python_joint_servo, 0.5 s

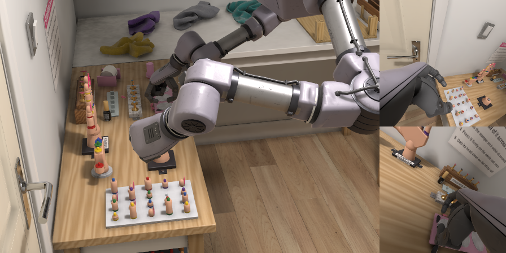R joints -40 22 112 -11 -42 48, 255 -399 38, -1 0 -100, 92 -40 -1, 14, tips 16 26 108, 23 67 109, 5 44 74, -11 40 66, -27 38 60. L joints 3 58 114 95 -67 23, 440 312 310, -29 -67 -69, -96 25 16, 24, tips 15 -20 125, 23 -73 125, 5 -43 74, -11 -40 66, -27 -38 59. Torso joints 617. Base. Camera 675 1431 949, -24 -85 -47, -96 29 -5
right.servo_j([-0.700, 0.378, 1.956, -0.195, -0.739, 0.846])
right.gripper.move(0.014)
right.move_thumb(0.016, 0.026, 0.108)
right.move_index(0.023, 0.067, 0.109)
right.move_middle(0.005, 0.044, 0.074)
right.move_ring(-0.011, 0.040, 0.066)
right.move_little(-0.027, 0.038, 0.060)
left.servo_j([0.046, 1.015, 1.986, 1.664, -1.176, 0.401])
left.gripper.move(0.024)
left.move_thumb(0.015, -0.020, 0.125)
left.move_index(0.023, -0.073, 0.125)
left.move_middle(0.005, -0.043, 0.074)
left.move_ring(-0.011, -0.040, 0.066)
left.move_little(-0.027, -0.038, 0.059)
torso.move(0.617)
base.move(0.000, 0.000, 0.000)

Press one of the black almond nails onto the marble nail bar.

right.servo_j([-0.662, 0.774, 1.926, 0.914, -0.569, -0.432])
right.move_index(0.022, 0.067, 0.109)
right.move_ring(-0.011, 0.040, 0.067)
right.move_little(-0.027, 0.037, 0.059)
left.servo_j([0.046, 1.017, 1.986, 1.665, -1.176, 0.401])
left.gripper.move(0.023)
left.move_thumb(0.014, -0.019, 0.124)
left.move_little(-0.027, -0.038, 0.060)
